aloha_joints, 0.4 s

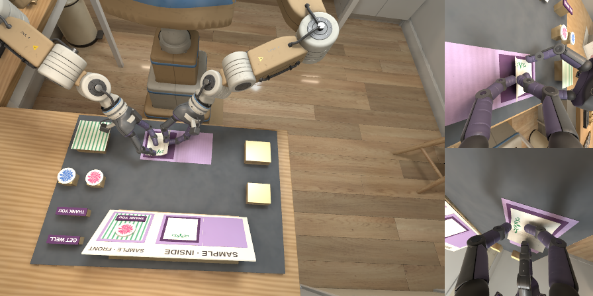R joints 75 18 -87 83 -47 -14 -42, 487 -6 30, 29 53 -80, -94 0 -34, 21, tips 0 -21 146, 0 17 145. L joints 80 29 -100 100 -32 -19 -114, 466 36 43, 38 -57 -73, 1 -79 62, 0, tips 0 3 145, 0 -11 145. Torso joints 462. Base. Camera 779 151 718, -40 7 -91, -4 99 10
[1.399, 0.504, -1.740, 1.752, -0.558, -0.335, -1.991, 0.00, 0.000, 0.003, 0.145, 0.000, -0.011, 0.145, 1.308, 0.314, -1.513, 1.443, -0.827, -0.243, -0.739, 0.17, 0.000, -0.021, 0.146, 0.000, 0.017, 0.145, 0.462, 0.000, 0.000, 0.000]

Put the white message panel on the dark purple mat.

[1.399, 0.505, -1.740, 1.751, -0.559, -0.334, -1.990, 0.00, 0.000, 0.002, 0.144, 0.000, -0.009, 0.145, 1.303, 0.311, -1.518, 1.433, -0.820, -0.246, -0.747, 0.24, 0.000, -0.021, 0.146, 0.000, 0.026, 0.149, 0.461, 0.000, 0.000, 0.000]
